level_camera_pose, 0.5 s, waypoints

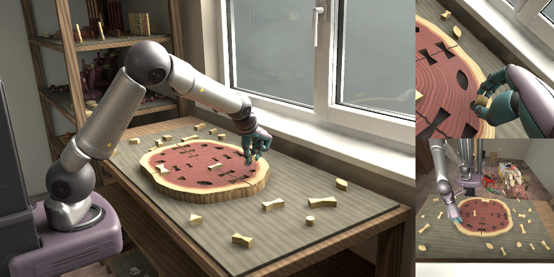R 111 487 1249, -11 99 11, 68 0 73, 18, tips 14 29 124, 24 61 126, 6 63 125, -10 42 56, -22 41 51. Base. Camera 582, -2 31 95, 100 6 0
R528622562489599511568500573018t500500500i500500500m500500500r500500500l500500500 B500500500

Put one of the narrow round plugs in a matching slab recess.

R537621554518597484568500573002t502512497i499492497m500496498
